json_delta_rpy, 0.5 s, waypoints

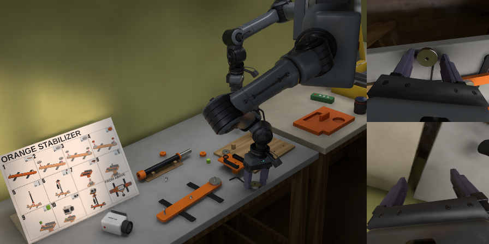R 395 -308 104, 0 0 -100, 0 100 0, 94. L 220 225 17, 11 6 -99, 73 67 12, 57. Base. Camera -32 1708 1049, 29 -84 -46, -95 -30 -6

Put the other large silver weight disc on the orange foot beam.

{"right": {"position": {"x": -0.1, "y": -0.2, "z": 0.1}}, "left": {"position": {"x": 0.4, "y": -0.1, "z": -1.8}, "rotation": {"roll": -0.2, "pitch": -0.1, "yaw": 0.1}, "grip": 0.35}, "base": {"forward": 0.0, "left": 0.1, "turn_left": 0.0}}
